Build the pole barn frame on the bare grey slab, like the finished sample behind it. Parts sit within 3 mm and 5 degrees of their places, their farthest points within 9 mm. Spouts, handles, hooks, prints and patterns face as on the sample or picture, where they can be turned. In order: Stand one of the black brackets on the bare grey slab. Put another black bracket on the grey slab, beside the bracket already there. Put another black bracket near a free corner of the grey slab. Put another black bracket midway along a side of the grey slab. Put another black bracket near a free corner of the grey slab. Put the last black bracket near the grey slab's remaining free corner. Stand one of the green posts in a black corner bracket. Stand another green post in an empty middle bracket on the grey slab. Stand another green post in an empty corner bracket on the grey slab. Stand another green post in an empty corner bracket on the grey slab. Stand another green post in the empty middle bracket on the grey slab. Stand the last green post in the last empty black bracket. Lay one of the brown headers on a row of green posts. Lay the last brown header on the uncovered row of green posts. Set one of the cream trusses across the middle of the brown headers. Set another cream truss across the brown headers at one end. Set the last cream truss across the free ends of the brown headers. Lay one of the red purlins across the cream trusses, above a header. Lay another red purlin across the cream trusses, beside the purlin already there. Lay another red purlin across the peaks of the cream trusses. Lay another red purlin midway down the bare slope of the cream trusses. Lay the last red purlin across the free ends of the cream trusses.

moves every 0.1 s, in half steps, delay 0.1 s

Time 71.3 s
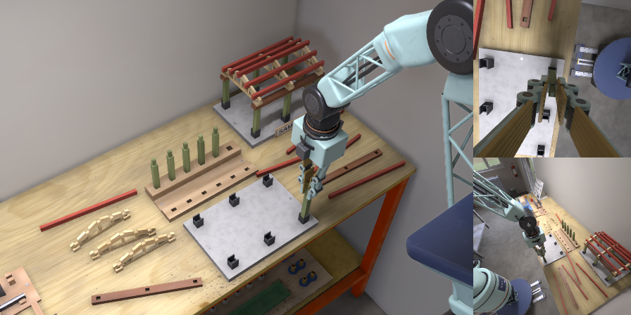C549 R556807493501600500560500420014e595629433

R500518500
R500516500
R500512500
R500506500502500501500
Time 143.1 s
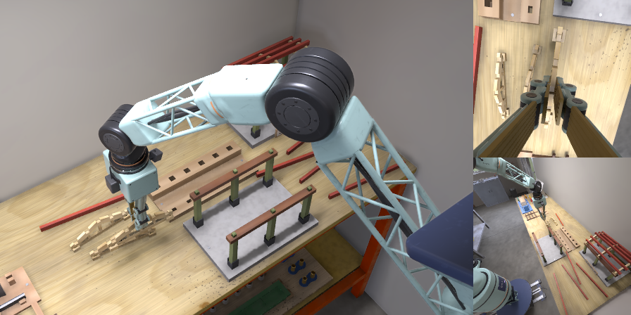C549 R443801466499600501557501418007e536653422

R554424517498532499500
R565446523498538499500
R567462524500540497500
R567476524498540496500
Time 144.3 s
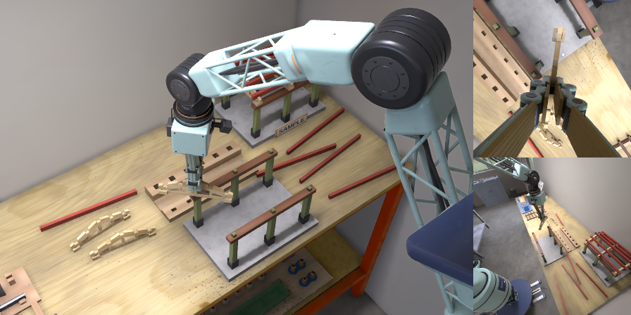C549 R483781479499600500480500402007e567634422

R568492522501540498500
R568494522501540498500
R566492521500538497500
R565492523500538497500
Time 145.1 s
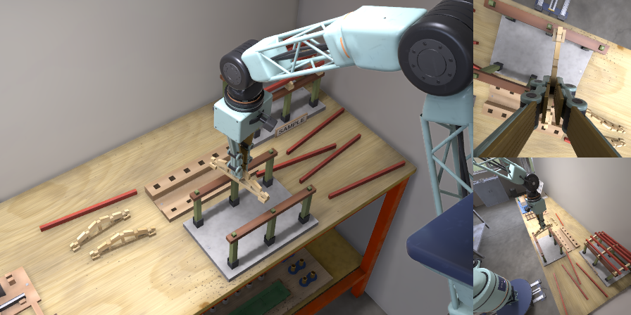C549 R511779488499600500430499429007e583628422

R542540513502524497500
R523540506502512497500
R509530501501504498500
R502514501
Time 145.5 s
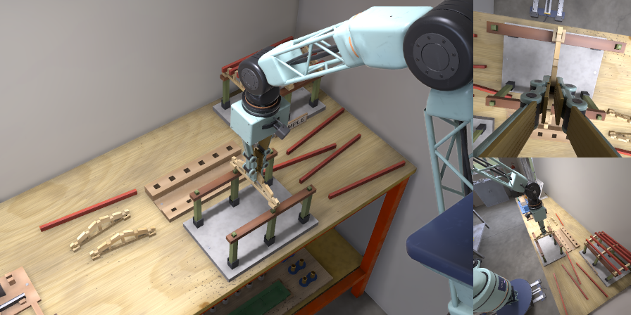C549 R518787491500600500420500440007e583629425

hold
hold
hold
R498504499
R497508500
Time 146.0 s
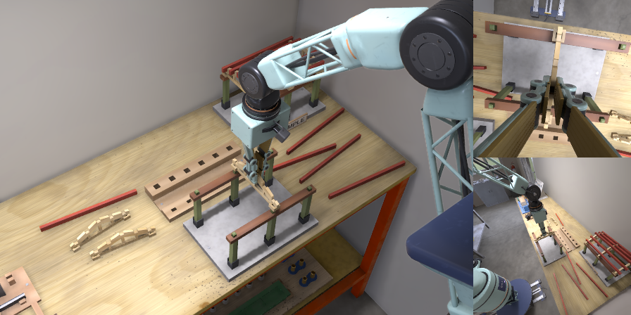C549 R518788491500600500420500440007e583629425

R497510500
R500508500
R500508500
R500510500
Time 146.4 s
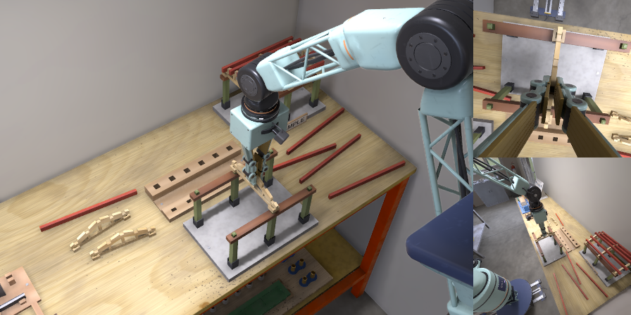C549 R518790491500600500420500440007e582630426

R500512500
R500514500
R500516500
R500516500
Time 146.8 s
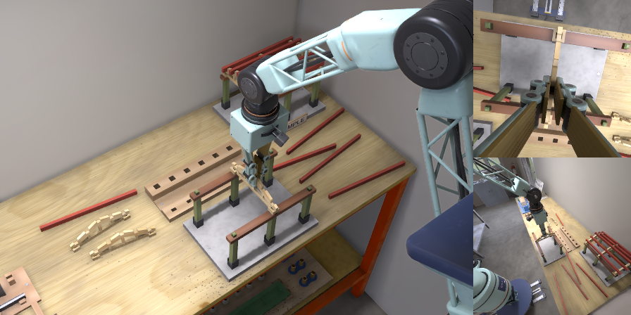C549 R518792491500600500420500440007e581631427

R500512500
hold
hold
hold
R500508500500500500514
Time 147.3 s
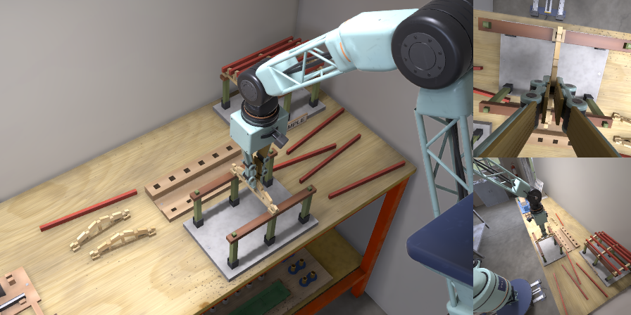C549 R518793491500600500420500440007e581631428

hold
hold
hold
R500490500
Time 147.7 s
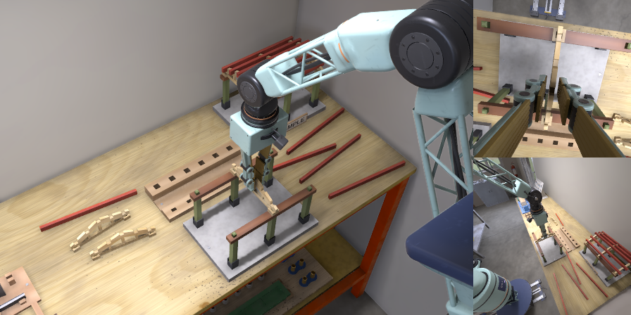C549 R518794491500600500420500440021e580631428

R500478500
R500460500
R500444500
R490434497498496499503
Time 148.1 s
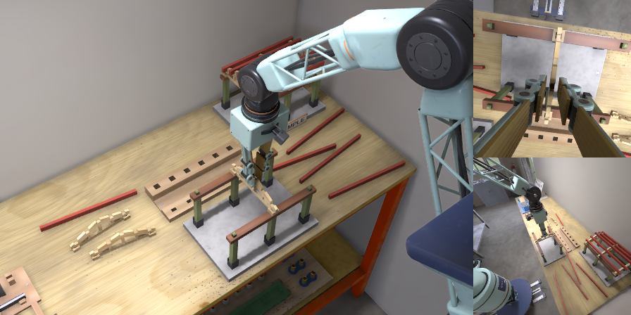C549 R518786491500600500420500440021e583629425

R472432494498488499500
R450450491498478499500
R431474487500470500500
R416502483500464500500
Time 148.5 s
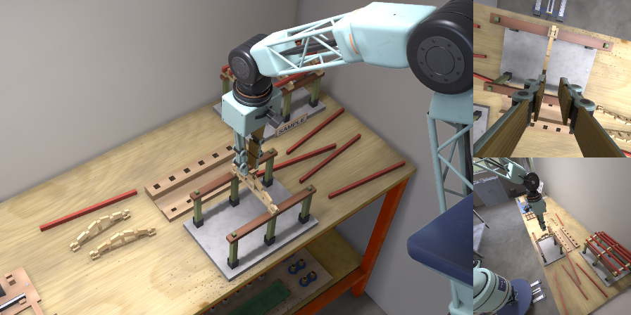C549 R509775489500600500429500429024e582628421

R411522483500460500500
R411532483500460500500
R411538483499460502500
R410542481500460503500
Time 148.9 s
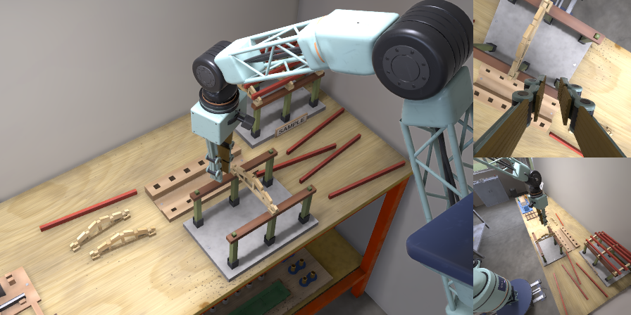C549 R490781486502600500452501412024e569634424

R411546483500460503500
R411544483499460504500
R411544483499460504500
R412544481499460504500
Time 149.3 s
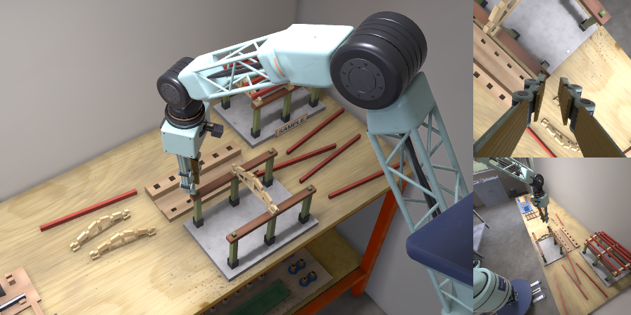C549 R472790482502600500480500402024e554643427

R411546480500460503500
R411546483500460503500
R411544483499462504500
R411544483499462504500
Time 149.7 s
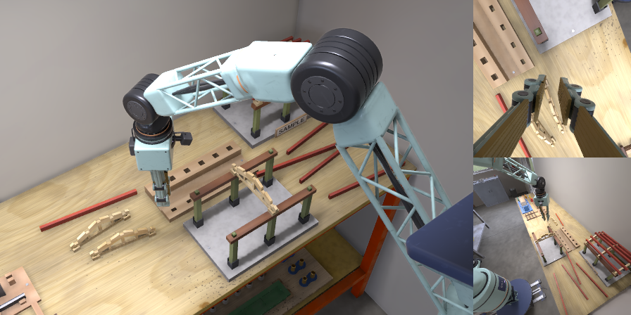C549 R453799478502600500508500400024e539653429

R411546483501460506500
R411554483501460506500
R413562484499462504500
R426568486500468503500
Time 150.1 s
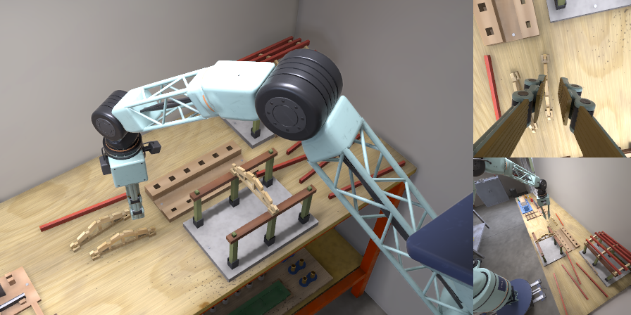C549 R435809474502600500536499407024e525665429

R447572488502476504500
R469560492501486506500
R486544499501494506500
R494524501
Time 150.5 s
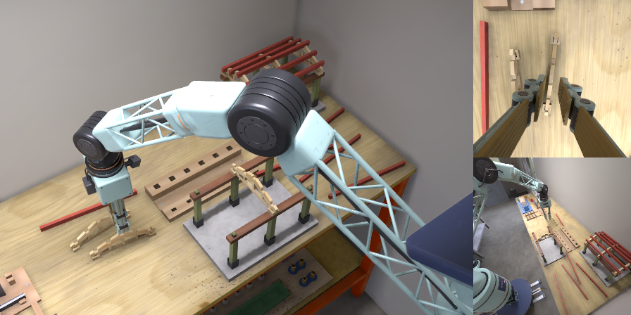C549 R427822473502600500547499412024e517674430

R500510500
R500502500
hold
hold
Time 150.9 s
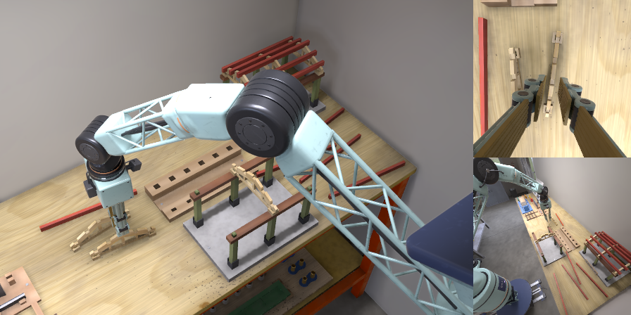C549 R427823473500600500547500412024e517674430

R500512500
R498528499500498500500
R498544499
R498548499
R500540500
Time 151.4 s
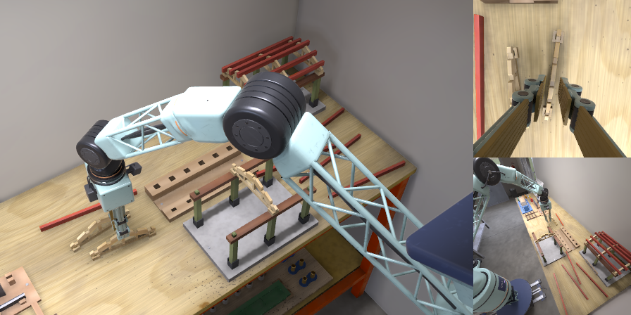C549 R427829473500600500548500412024e514678432

R500524500
R500510500
hold
hold
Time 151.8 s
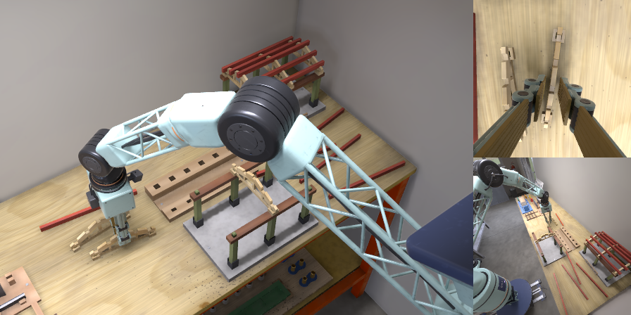C549 R427834473500600500548500412024e513680432

R500498500500500500476
hold
R500500500
hold
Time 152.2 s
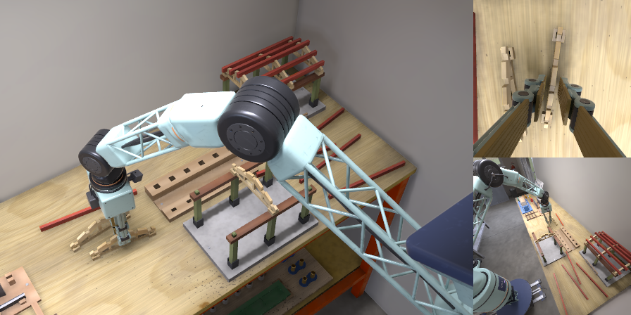C549 R427834473500600500548500412013e513679432

hold
hold
hold
hold
R500486500
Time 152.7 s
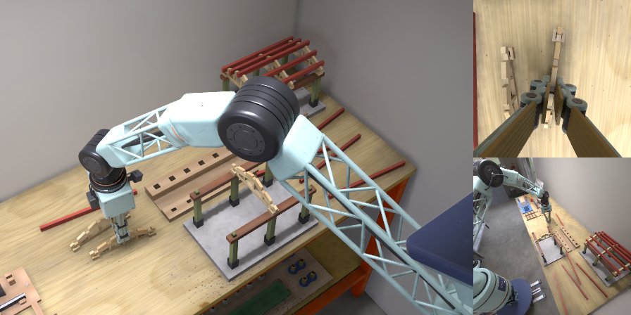C549 R427834473500600500548500412007e513679432

R503468500500502500500
R514440501500510500500
R529420501500518500500
R547418500498528499500
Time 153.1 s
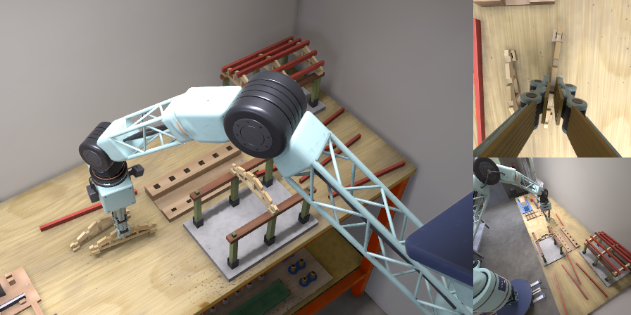C549 R430823473499600501542501409007e519672430

R557430499498536499500
R563444499498538496500
R563450499498538496500
R562456500498538496500
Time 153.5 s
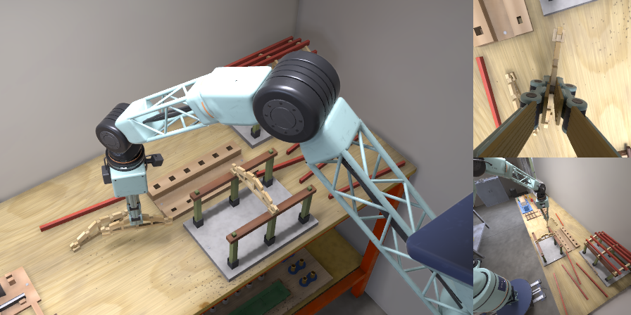C549 R442810472499600501516501401007e531659428

R563460499498540496500
R563460499500540497500
R563460499500538497500
R563458499498538496500
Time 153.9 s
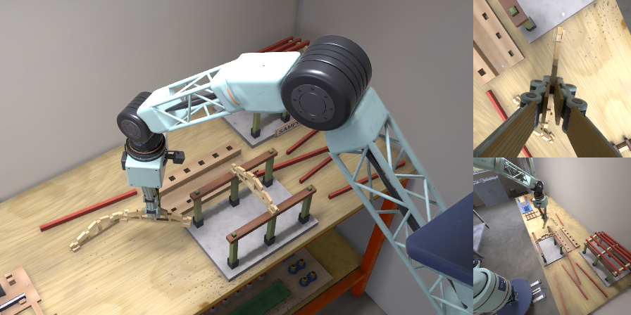C549 R455801472499600501488501401007e542650425

R562460500498538496500
R562460500498538496500
R562458500500538497500
R563458499500538497500
